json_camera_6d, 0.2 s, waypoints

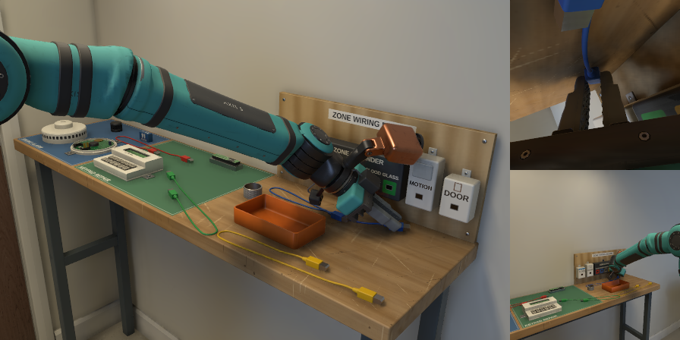R 267 98 948, 78 60 18, 25 -56 79, 13. Camera 447, 1 -93 -36
{"arm": {"position": [0.267, 0.098, 0.948], "rotation": [-0.570, 0.577, 0.585, 0.247, -0.559, 0.792], "gripper": 0.013}}

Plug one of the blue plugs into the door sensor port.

{"arm": {"position": [0.267, 0.100, 0.948], "rotation": [-0.573, 0.576, 0.584, 0.249, -0.556, 0.793], "gripper": 0.000}}
